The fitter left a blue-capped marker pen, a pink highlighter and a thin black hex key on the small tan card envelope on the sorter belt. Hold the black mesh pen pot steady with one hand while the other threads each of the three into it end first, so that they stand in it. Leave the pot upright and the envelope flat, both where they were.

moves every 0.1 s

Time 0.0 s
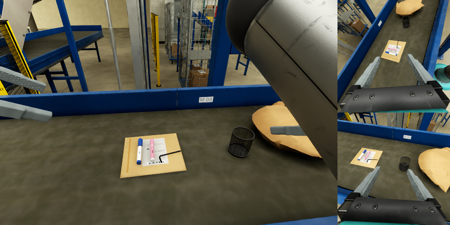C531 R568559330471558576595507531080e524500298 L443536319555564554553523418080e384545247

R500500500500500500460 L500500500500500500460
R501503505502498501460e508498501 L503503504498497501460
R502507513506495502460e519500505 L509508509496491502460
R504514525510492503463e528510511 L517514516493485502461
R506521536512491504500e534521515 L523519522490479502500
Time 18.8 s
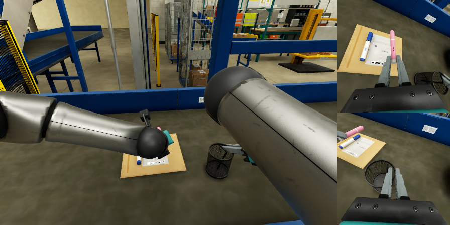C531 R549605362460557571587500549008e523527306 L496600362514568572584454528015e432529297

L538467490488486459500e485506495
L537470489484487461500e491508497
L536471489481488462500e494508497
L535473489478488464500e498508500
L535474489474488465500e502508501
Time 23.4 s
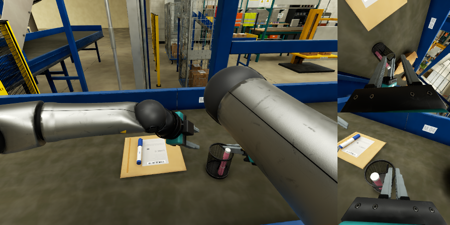C531 R549604362460557571587500549008e523527306 L519589353552568551510436576042e427537295

L459513509527512531500
L459514507523512534500
L458516505519512536500
L458517505516512537500e498486500
L458519504512513538500e503485502
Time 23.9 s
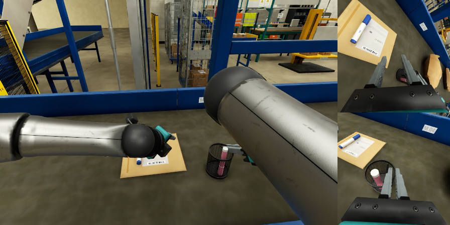C531 R549605362460557571587500549008e523527306 L496598357523567571569437537042e422536293

L457521504508513539500e505487503
L458523502505512537500e507490503
L461523502502512534500e507492503
L468520501500509526500e507496503
L477517501499506517500
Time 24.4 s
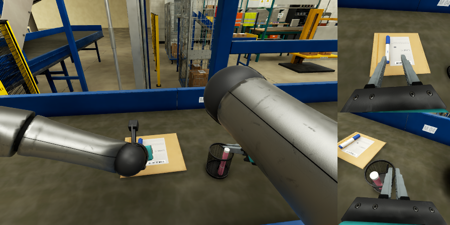C531 R549605362460557571587500549008e523527306 L475609358497566575599491512042e425531294

L487511500499503509500
L495505499499501504500
hold
L500500500
hold
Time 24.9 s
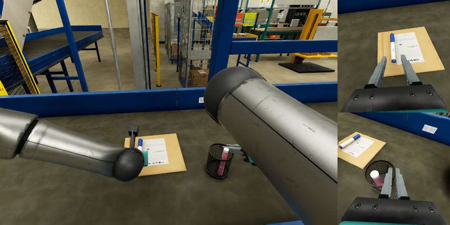C531 R549605362460557571587500549008e523527306 L471612358493567574600501509042e425531294

L499504503
L498511508
L498517509
L498519507
L499518505
